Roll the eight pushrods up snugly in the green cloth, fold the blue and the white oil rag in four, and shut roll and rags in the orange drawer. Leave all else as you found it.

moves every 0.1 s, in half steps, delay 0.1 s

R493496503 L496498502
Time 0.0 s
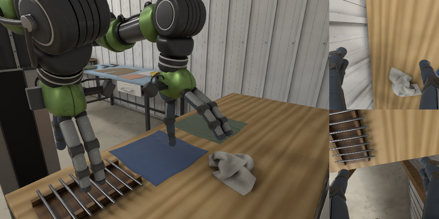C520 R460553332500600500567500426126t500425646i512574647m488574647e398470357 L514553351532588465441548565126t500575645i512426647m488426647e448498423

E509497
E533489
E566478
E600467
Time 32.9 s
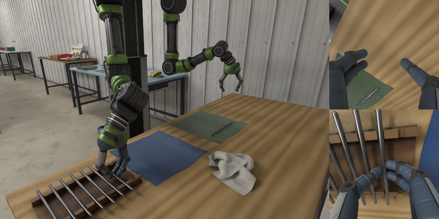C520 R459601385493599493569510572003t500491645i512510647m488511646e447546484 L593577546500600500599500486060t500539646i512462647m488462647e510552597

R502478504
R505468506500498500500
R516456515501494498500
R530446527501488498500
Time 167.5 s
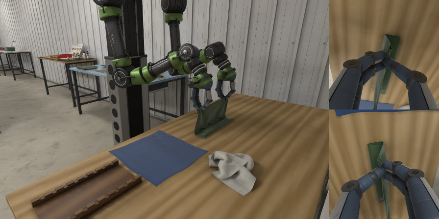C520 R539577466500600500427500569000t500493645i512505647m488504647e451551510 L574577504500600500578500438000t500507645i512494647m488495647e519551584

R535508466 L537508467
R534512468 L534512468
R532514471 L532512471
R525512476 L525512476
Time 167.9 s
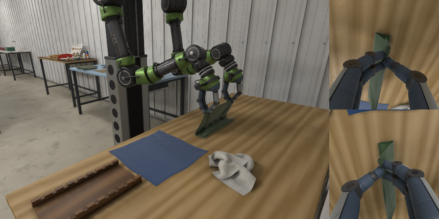C520 R545579460500600500427500569000t500493645i512505647m488504647e457550506 L581579498500600500578500438000t500507645i512494647m488495647e523550579

R518508483 L518508483
R509504492
L502500497
R500500500
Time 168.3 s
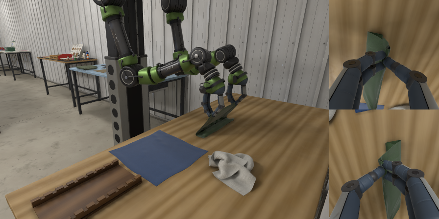C520 R548581457500600500427500569000t500493645i512505647m488504647e460549504 L584580495500600500578500438000t500507645i512494647m488495647e525549575

L499500502
hold
hold
hold
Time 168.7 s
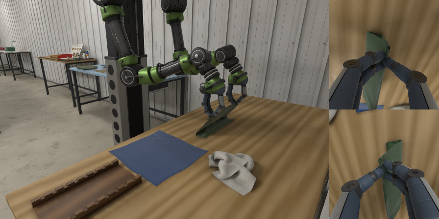C520 R548581457500600500427500569000t500493645i512505647m488504647e460548504 L584581495500600500578500438000t500507645i512494647m488495647e525549575

hold
hold
hold
hold
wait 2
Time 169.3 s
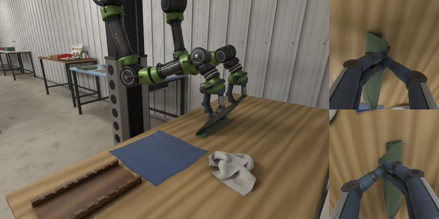C520 R549581457500600500427500569000t500493645i512505647m488504647e460549504 L584581495500600500578500438000t500507645i512494647m488495647e525549575

R501502498 L501502498
R504504495 L504504495
R510510490 L510510490
R514516485 L515516486
R519522482 L519522482
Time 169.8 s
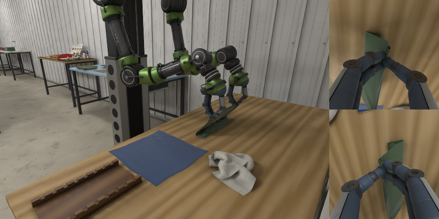C520 R550582456500600500427500569000t500493645i512505647m488504647e461548504 L585582494500600500578500438000t500507645i512494647m488495647e526549575

R520526480 L522526481
R519528482 L519528482
R518530483 L518530483
R515532486 L516532485
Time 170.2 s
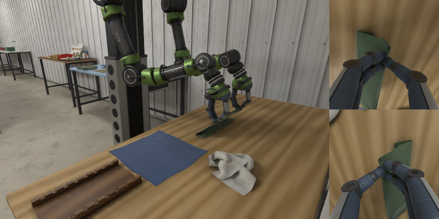C520 R553586452500600500427500569000t500493645i512505647m488504647e464547502 L589586490500600500578500438000t500507645i512494647m488495647e528548572

R515534486 L515534486
R512536487 L514536488
R511538488 L512538491
R509538492 L510538493
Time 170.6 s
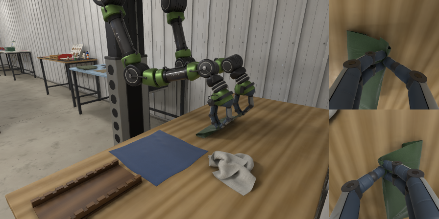C520 R556592450500600500427500569000t500493645i512505647m488504647e466546501 L591592488500600500578500438000t500507645i512494647m488495647e529547570

R508538493 L508538493
R504538495 L505536496
R502536497 L502536497
R501530498 L500530500
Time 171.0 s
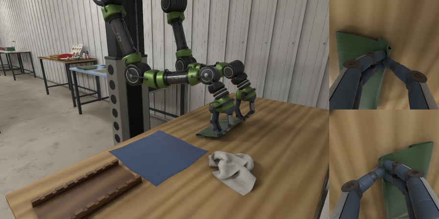C520 R557599449500600500427500569000t500493645i512505647m488504647e467546500 L593598487500600500578500438000t500507645i512494647m488495647e530547569

R500520500 L500522500
R499512502 L499512502
hold
hold
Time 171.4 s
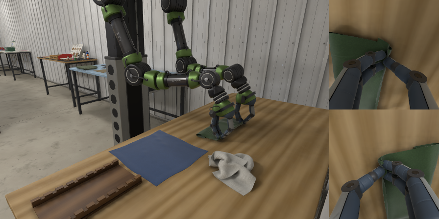C520 R557602448500600500427500569000t500493645i512505647m488504647e467546500 L593602486500600500578500438000t500507645i512494647m488495647e530546569

hold
hold
hold
hold
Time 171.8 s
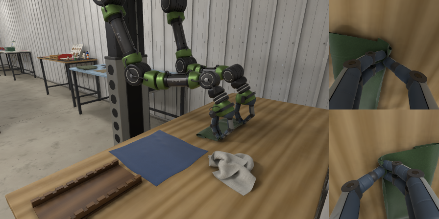C520 R557602448500600500427500569000t500493645i512505647m488504647e467546500 L593602487500600500578500438000t500507645i512494647m488495647e530547569

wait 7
Rt500512495i500492496
Rt500504497i500499498m500498497 Lt500496498i500502498m500502498
Rt500491499i500510499m500511499 Lt500509499i500491499m500490499
Rt500483500i500517500m500516499 Lt500517500i500484499m500483499
Rt500482501i500518501m500519500 Lt500518501i500483500m500482500
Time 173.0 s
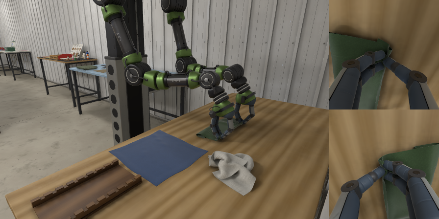C520 R557602448500600500427500569000t500493644i512506646m488505646e467546500 L593602487500600500578500438000t500507645i512492646m488494646e530547569

Rt500489501i500512501m500513501 Lt500512501i500489501m500488501
Ri500505500m500506500 Lt500504500
Rm500502500
hold
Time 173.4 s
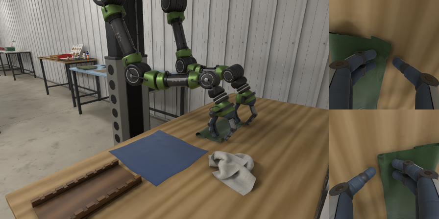C520 R557602448500600500427500569030t500476646i512523647m488523646e467546500 L593602487500600500578500438030t500524645i512477647m488477647e530547569

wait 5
R497496500t500495500i500505500m500505500 L499496502t500505500i500495500m500495500
R498492499t500486500i500514500m500513500 L500492500t500514500i500487500m500487500
R500486500t500485500i500516500m500515500 L500486500t500516500i500485500m500485500
R500480500i500512500m500512500 L500480500t500512500
R500474503t500494500 L498474499
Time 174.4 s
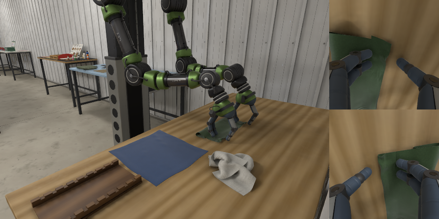C520 R557602448500600500427500569050t500466646i512533647m488532647e467546500 L593602486500600500578500438050t500534645i512468647m488468647e531546569

R500468507 L493468500m500497500
R494462521 L478462503500502500500
R490460537 L460460507500504500500
R479464559 L438462516500508500500
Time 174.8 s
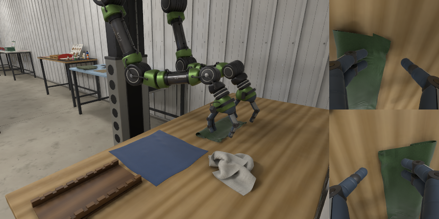C520 R557597449500600500427500569062t500460646i512539647m488539646e467546500 L592597486500600500578500438061t500540645i512462647m488462647e530547569

R471470576 L422470521500510500500i500499500
R465482584 L412482527500510500500
R465492581 L417494528500510500500
R471500566 L432500524
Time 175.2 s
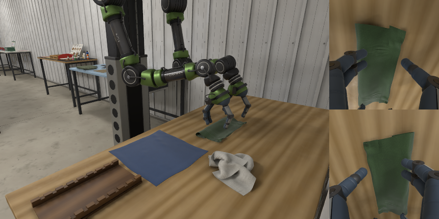C520 R554592458501600500427500569062t500460646i512539647m488539646e461548505 L583592488500600500576500435062t500540645i512462647m488461647e525549575

R478504546 L451504519502506501500
R487504528 L472504511
hold
hold
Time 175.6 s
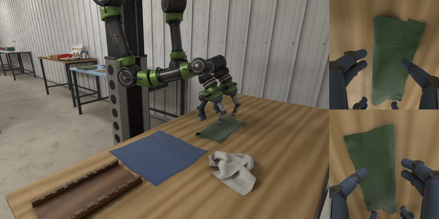C520 R550592468500600500427500569062t500460646i512539647m488539646e456550509 L572592492500600500573500432062t500540645i512461647m488461647e520551580

hold
hold
R499506502 L499504502
R500516500502500501500 L500514500
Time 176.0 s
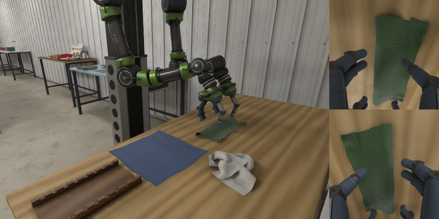C520 R550593469500600500427500569062t500460646i512539647m488539646e456550509 L572593492500600501573500431062t500540645i512461647m488461647e520551580

R501528498 L500528500
R501536498 L500536500502500501500
R500538500 L500536500
R498534499 L500532500
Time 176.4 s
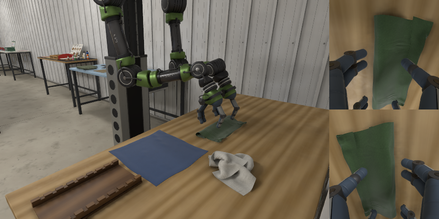C520 R550597469500600501427499569062t500460646i512539647m488539646e456550509 L572597492500600501573501431062t500540645i512461647m488461647e520551580

R497528500 L499528502
R497524500500500500500 L499524502
R499518502 L499518502
R499514502 L499512502
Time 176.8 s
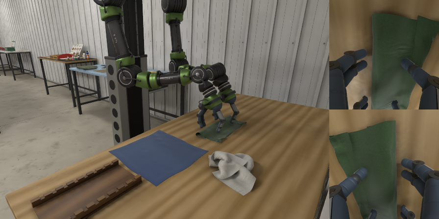C520 R550602469499600501427499569062t500460646i512539647m488539646e456550509 L572602492499600501573501431062t500540645i512461647m488461647e520551581

L499508502
hold
hold
hold
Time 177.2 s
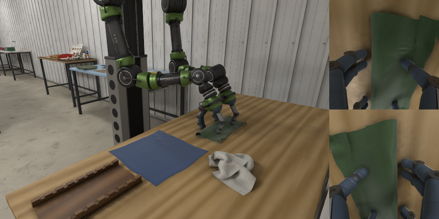C520 R550603469499600501427499569062t500460646i512539647m488539646e456550509 L572603492500600501573501431062t500540645i512461647m488461647e520551581

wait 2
Rt500502500i500498500m500498500 Lt500498500i500502500m500502500
Rt500510500i500490500m500490500 Lt500490500i500510500m500510500
Rt500512500i500488500m500488500 Lt500488500i500512500m500512500
Rt500512500i500488500m500488500 Lt500488500i500512500m500512500
Rt500513500i500488500m500488500 Lt500488500i500513500m500513500
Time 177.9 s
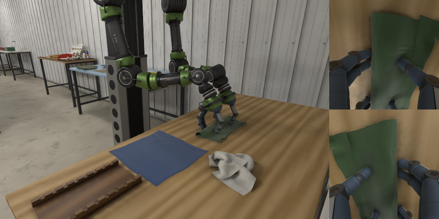C520 R550603469499600501427499569044t500469646i512530647m488530647e456550509 L572603492500600501573501431044t500531645i512470647m488470647e520551581

Rt500503500i500499500m500499500 Lt500499500i500502500m500502500
Rt500506498i500496499m500496499 Lt500495499i500505499m500505499
Rt500508497i500493498m500494498 Lt500489497i500508497m500509497
Rt500509497 Lt500488496i500510497m500510497
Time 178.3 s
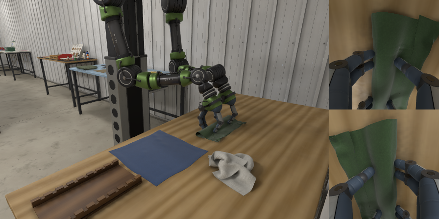C520 R550603469499600501427499569034t500474646i512526647m488526647e456550509 L572603492500600501573501431035t500527645i512475647m488475647e520551581

Rt500507499 Lt500489497
Ri500494499m500495499 Lt500494499i500505499m500505499
Rt500506499
L497502500
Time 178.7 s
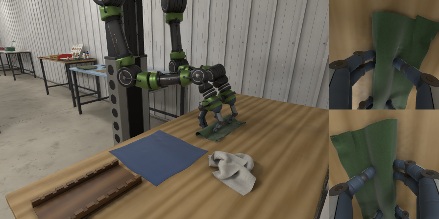C520 R550603469500600501427499569032t500475646i512525647m488524646e456550509 L572603492500600501573501431031t500525645i512477646m488477646e520551581

R499500502
hold
L499500502
hold
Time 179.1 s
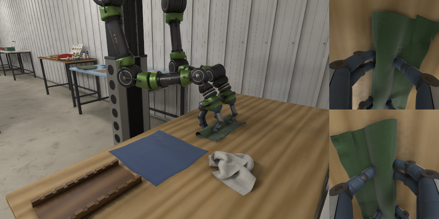C520 R550603469499600501427499569032t500475645i512525647m488524646e456550509 L572603492500600501573501431032t500525645i512476646m488477646e520551581

hold
R497500500
hold
hold
